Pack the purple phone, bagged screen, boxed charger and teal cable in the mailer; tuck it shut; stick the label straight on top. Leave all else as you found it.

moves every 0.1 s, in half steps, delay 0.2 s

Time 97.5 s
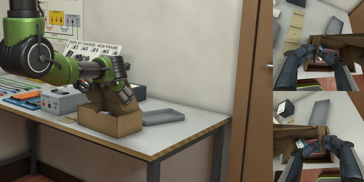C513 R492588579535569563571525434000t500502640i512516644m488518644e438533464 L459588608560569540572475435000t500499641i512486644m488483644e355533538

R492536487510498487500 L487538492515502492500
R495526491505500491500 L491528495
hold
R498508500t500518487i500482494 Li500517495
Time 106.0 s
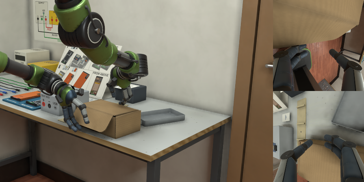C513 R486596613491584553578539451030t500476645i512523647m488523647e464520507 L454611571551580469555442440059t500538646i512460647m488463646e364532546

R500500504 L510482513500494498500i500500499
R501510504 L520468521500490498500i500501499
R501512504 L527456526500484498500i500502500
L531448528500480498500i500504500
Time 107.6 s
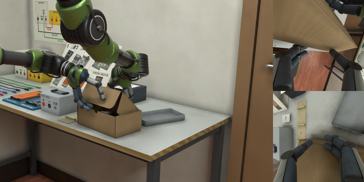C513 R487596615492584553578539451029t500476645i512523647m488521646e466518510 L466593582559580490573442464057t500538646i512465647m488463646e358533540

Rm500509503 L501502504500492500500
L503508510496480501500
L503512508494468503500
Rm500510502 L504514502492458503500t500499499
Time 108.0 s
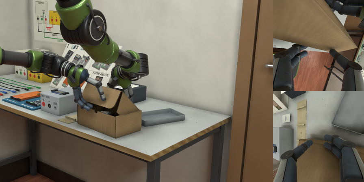C513 R487596615492584554578539451029t500476645i512523647m488521646e465518510 L466593583559580491573442466058t500538646i512464647m488463646e358533540

L501516494492456501500
L498522488492460501500
Rm500510503 L496526487494468501500t500499500i500496501
Rm500510503
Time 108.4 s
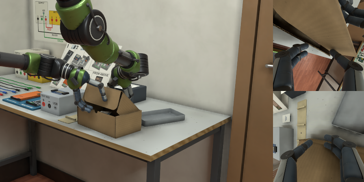C513 R487596615492584554578539451029t500476645i512523647m488522646e465518510 L466595583559580500579441485056t500538645i512467646m488463646e355533537

Rm500511503 L498508498i500499500
Lt500500501
hold
hold
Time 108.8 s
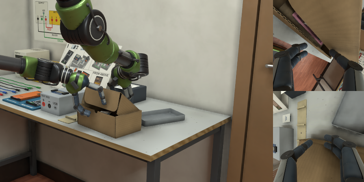C513 R487596615492584554578539451029t500476645i512523647m488522646e465518510 L466598582559581505581441495057t500538645i512463647m488463646e352533535

R499500494502504498500m500512503
R499490490504506497500
R491474475507506493500 Lt500501500
R481458455509504493500
R469444438m500505500
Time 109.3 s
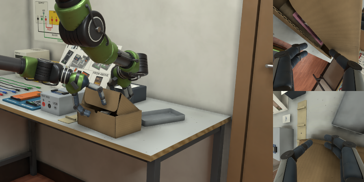C513 R487596614493584554578539450031t500476645i512523647m488524647e464520508 L466598582559581505581441495057t500537646i512463647m488463646e352533535

R463436429504502497500m500501499
R464440435m500498499
R470452446m500496499 L500500500
R477478461m500495499 L498512498500498500500t500502501
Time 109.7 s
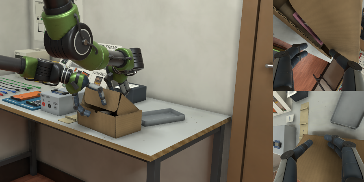C513 R484588606497582558578538450035t500476645i512523647m488532649e456528494 L466598582559581505581441495057t500537645i512463647m488463646e352533535

R479502471m500495499 L497524496500496500500
R482516480m500495499 L497532496
R484522484m500495499 L497530496t500502500
R486522486 L497520496
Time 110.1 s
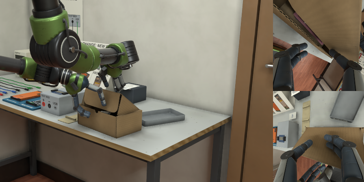C513 R480583599498582558578537450032t500476645i512523647m488527647e450531485 L465600582559581505581441495057t500537646i512463647m488463646e352533535

R486524486m500497499 L495510493
R484530486 L484500484
R484538484m500498500 L473494474500502500500t500503500
R484544484 L464482467500508500500
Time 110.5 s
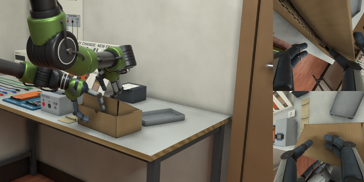C513 R478586597498581558578538450030t500476645i512523647m488523646e449531483 L465604581559581506581441496057t500537646i512463647m488463646e352533535

R486548486m500500501 L462472469502516500500t500504500
R489542491 L460470481510522503500t500500499
R491536493m500502501 L462476495519524506500t500499500
Rm500503501 L467482508527526509500t500498500
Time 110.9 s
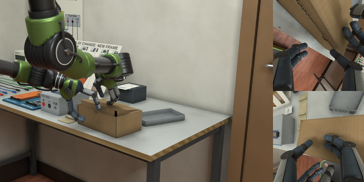C513 R475593594497582558578538450029t500476645i512523647m488520646e448531481 L460602577559581504581442493059t500540646i512463647m488463646e347533532

R496508498m500504501 L470486512531528512500
R500488498m500505502 L474486517532530514500
R503468494m500506502 L473488519534530514500
R508458487498500502500m500507502 L475490521534530514500
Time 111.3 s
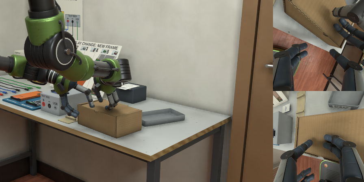C513 R475596594498581558578538450028t500476645i512523647m488519645e448531482 L454598577556583506581447474058t500538646i512463647m488463646e344532529

R511456473496498503500m500502500 L475490523536530517500
R514464449493498509500m500499500 L475492525534530516500
R519470428488496513500 L474490527536528517500
R524474408486496514500 L474490529534528516500
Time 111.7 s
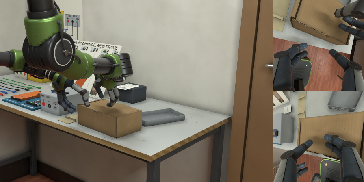C513 R476591592497582557578538450031t500476645i512523647m488525647e447532480 L450597580550585513578462451058t500538646i512463647m488463646e344532528

R526474403484496514500 L474490531536528519500
R523478410484496514500 L473490535534528518500
R517482430487496510500 L475490537536528519500
R510488455491498507500 L477488541534528518500
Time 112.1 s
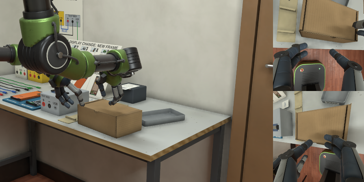C513 R479587579489585551576540449030t500476645i512523647m488523647e446533474 L446595586545586523571481432058t500538646i512463647m488463646e345532528

L478488544536528519500
L478488546534528518500
L480490546534528518500
L484490548534528518500
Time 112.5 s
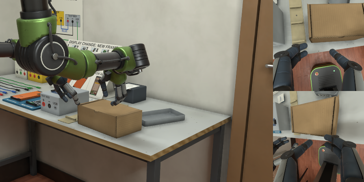C513 R482584569484588546575541448030t500476645i512523647m488523647e445533472 L441593594540585535558506419058t500538646i512463647m488463646e347533530

L487488553536528519500
L491488555536528517500
L495490558534528516500
L499492560534528518500
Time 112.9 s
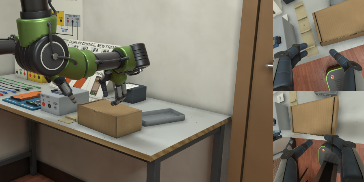C513 R482584569484588545575541448030t500476645i512523647m488523647e445533472 L439592601538581544544525414058t500538646i512463647m488463646e349533531

L504494563534528518500
L508496567536528519500
L511496570536528517500
L515498574534528516500
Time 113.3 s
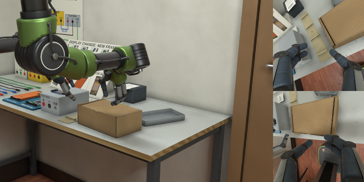C513 R482584569484588545575541448030t500476645i512523647m488523647e445533472 L439590611538576553526546415058t500538646i512463647m488463646e353533535

L521500577534530516500
L524502582534530516500
L528504582534528518500
L530506584534528518500
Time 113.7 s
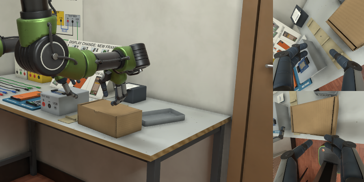C513 R482584569484588545575541448030t500476645i512523647m488523647e445533472 L442590626542567561505566425058t500538646i512463647m488463646e360533543

L534506585534528518500
L535506587534528516500
L537506587534528516500
L536506579531524514500
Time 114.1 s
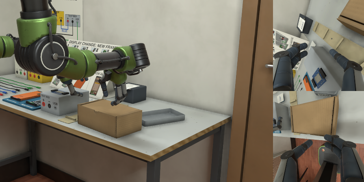C513 R482584569484588545575541448030t500476645i512523647m488523647e445533472 L446591639545560566488577438058t500538646i512463647m488463646e366532549

L532504566527522513500
L521502543517514508500
hold
hold
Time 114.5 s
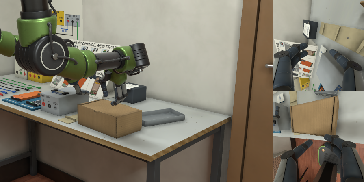C513 R482584569484588545575541447030t500476645i512523647m488523647e445533472 L453592653551552569473585455058t500538646i512463647m488463646e373528559

hold
hold
hold
B503500499
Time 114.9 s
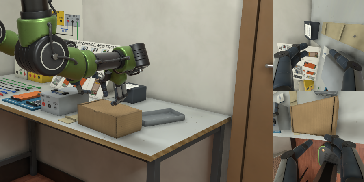C513 R482584569484588545575541448030t500476645i512523647m488523647e445533472 L454592655552550569470586460058t500538646i512463647m488463646e375528561

B512502498
R500500500 B525504496
B537506494
B545506492
